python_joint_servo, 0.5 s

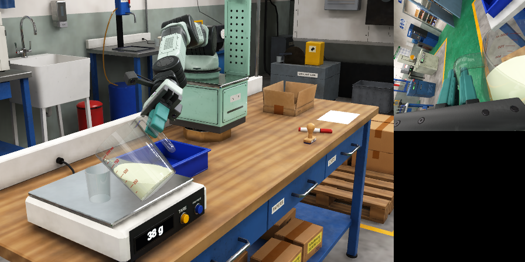R joints -23 75 18 35 87 -5 125, 781 396 292, 82 46 -34, 9 -69 -71, 9. Camera 1499 1015 574, -78 -55 -29, -58 82 -1
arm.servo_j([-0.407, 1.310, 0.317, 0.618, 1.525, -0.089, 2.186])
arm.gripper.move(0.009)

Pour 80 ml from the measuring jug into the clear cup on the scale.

arm.servo_j([-0.340, 1.330, 0.518, 0.644, 1.083, -0.136, 2.482])
arm.gripper.move(0.000)
